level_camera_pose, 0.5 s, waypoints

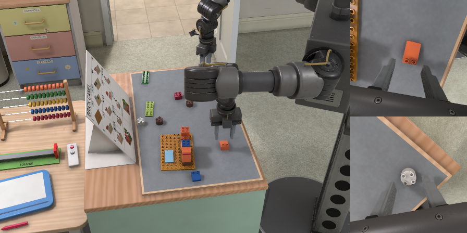R 120 1173 1732, 0 100 0, 51 0 86, 48. L 163 1157 1222, 0 100 0, 100 0 7, 48. Base. Camera 2035, -1 65 76, 100 2 0
R530793683500600500551500586048 L541789556500600500600500507048 B500500500

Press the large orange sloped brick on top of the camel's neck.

R530793683500600500552500586048 L542793555500600500600500507048
